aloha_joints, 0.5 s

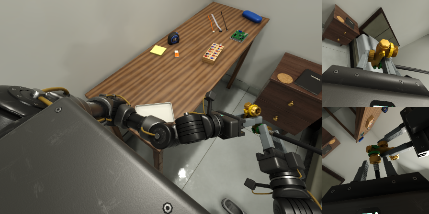R joints 8 26 -49 132 18 -34 43, 481 -57 207, 84 54 -3, -46 74 49, 43. L joints 33 27 -78 127 36 -45 -120, 500 0 202, 80 -59 -13, -39 -66 64, 36. Torso joints 719. Camera 107 46 645, 46 36 -81, 62 -78 0
[0.571, 0.466, -1.353, 2.215, 0.634, -0.780, -2.086, 0.32, 0.140, 0.449, -0.855, 2.303, 0.323, -0.596, 0.752, 0.39, 0.719]

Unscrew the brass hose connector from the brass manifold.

[0.571, 0.466, -1.353, 2.215, 0.635, -0.778, -2.085, 0.00, 0.212, 0.572, -0.881, 2.245, 0.198, -0.401, 0.807, 0.00, 0.719]
